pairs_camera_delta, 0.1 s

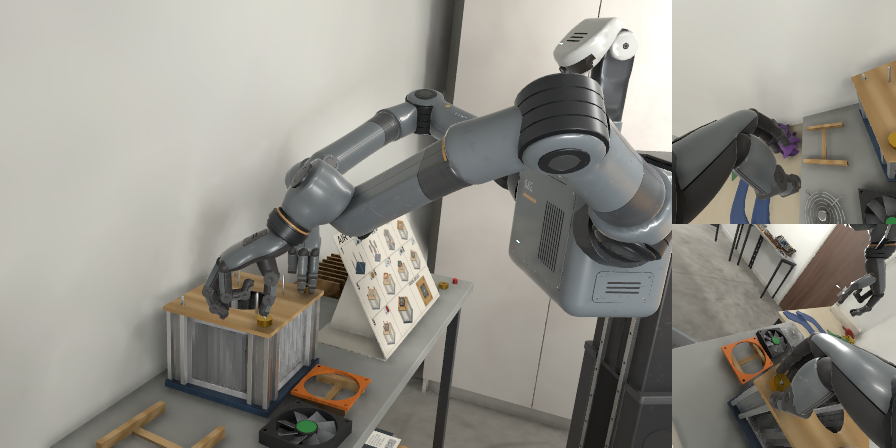R -59 120 1315, -7 95 30, 2 30 -95, 25, tips 17 26 124, 25 68 126, 6 67 125, -13 41 57. L -141 127 976, -6 95 29, 99 4 10, 44, tips 17 -16 124, 26 -77 125, 6 -77 124, -13 -40 67. Base. Camera 697, 6 -95 -29

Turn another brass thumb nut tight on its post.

R: position x=+0 y=-1 z=+0 rotation rx=+1.6 ry=-25.8 rz=-7.9 grip=+3 thumb thumb_x=+0 thumb_y=-3 thumb_z=+0 index index_x=+0 index_y=-1 index_z=-1 middle middle_x=+0 middle_y=+3 middle_z=+0 ring ring_x=+0 ring_y=+0 ring_z=+0 | L: position x=-1 y=+0 z=+0 rotation rx=+0.0 ry=+0.0 rz=-0.1 grip=+1 thumb thumb_x=+0 thumb_y=+1 thumb_z=+0 index index_x=+0 index_y=+0 index_z=+0 middle middle_x=+0 middle_y=+0 middle_z=+0 ring ring_x=+0 ring_y=+0 ring_z=+0 | base forward=+0 left=+0 turn_left=+0.0
